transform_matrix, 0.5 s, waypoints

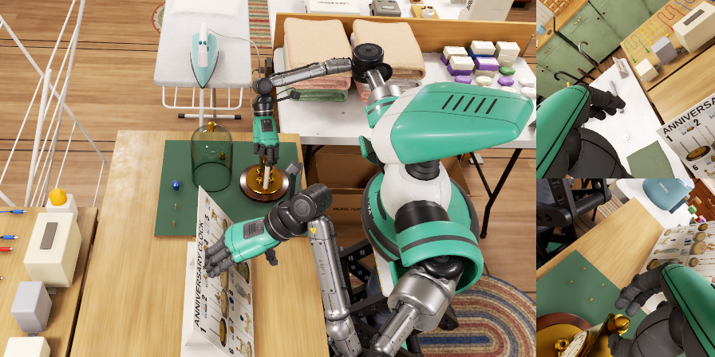R 338 -346 189, 1 1 -100, -16 99 0, 28, tips 14 26 124, 24 69 126, 6 68 125, -10 40 66, -21 39 60. L 436 240 492, 0 0 -100, -100 0 0, 96, tips 15 12 123, 21 -106 124, 4 -106 125, -13 -107 122, -28 -104 102. Base. Camera 473 801 1336, -8 -67 -73, -100 4 7
right matrix: -0.987 -0.160 0.008 0.338 -0.160 0.987 0.005 -0.346 -0.009 0.004 -1.000 0.189; gripper: 0.028; thumb: 0.014 0.026 0.124; index: 0.024 0.069 0.126; middle: 0.006 0.068 0.125; ring: -0.010 0.040 0.066; little: -0.021 0.039 0.060
left matrix: 0.000 -1.000 0.003 0.436 -1.000 0.000 -0.002 0.240 0.002 -0.003 -1.000 0.492; gripper: 0.096; thumb: 0.015 0.012 0.123; index: 0.021 -0.106 0.124; middle: 0.004 -0.106 0.125; ring: -0.013 -0.107 0.122; little: -0.028 -0.104 0.102
base: 0.000 0.000 0.000

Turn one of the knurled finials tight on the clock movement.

right matrix: -0.289 -0.957 0.005 0.338 -0.957 0.289 0.003 -0.344 -0.005 -0.004 -1.000 0.188; gripper: 0.027; ring: -0.010 0.040 0.065; little: -0.021 0.039 0.059
